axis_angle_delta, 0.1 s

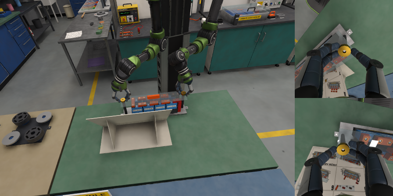R 273 -513 149, -1 3 -100, -3 100 3, 28, tips 0 -26 146, 12 20 146, -12 19 146. L 359 -135 149, -1 -2 -100, 85 53 -1, 27, tips 0 25 146, 12 -19 147, -12 -18 147. Base. Camera 1054 -543 859, -71 17 -69, 30 95 -7

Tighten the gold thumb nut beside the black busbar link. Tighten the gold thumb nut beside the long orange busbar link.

right position: 0.2 -0.2 0.2; rotation: -0.07 -0.05 1.00 23.6; gripper: 2.5; thumb: 0.0 -0.1 0.0; index: 0.0 -0.5 0.0; middle: 0.0 -0.4 0.0
left position: 0.1 0.0 0.1; rotation: 0.03 0.00 1.00 23.5; gripper: 2.0; thumb: 0.0 -0.2 0.0; index: 0.0 0.6 0.0; middle: 0.0 0.6 0.0
